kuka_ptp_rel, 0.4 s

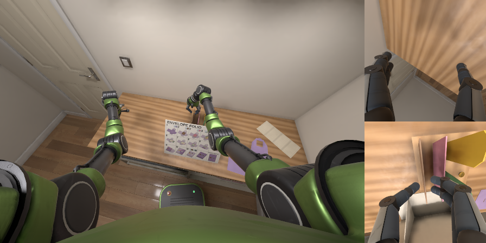R joints -5 35 57 32 -81 108, 685 -128 987, -3 -11 -99, -26 -96 11, 22, tips 0 -20 145, 12 19 146, -12 18 146. L joints 18 36 57 -13 -103 -16, 688 442 998, 45 16 -88, -89 4 -45, 126, tips 0 75 145, 12 -74 147, -12 -74 147. Torso joints 785. Base. Camera 105 -3 1776, 53 -3 -85, -6 -100 0

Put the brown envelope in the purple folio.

R: PTP_REL {A1 0.14, A2 0.30, A3 -3.17, A4 0.30, A5 2.36, A6 -1.66}
R: GRIP(21.9)
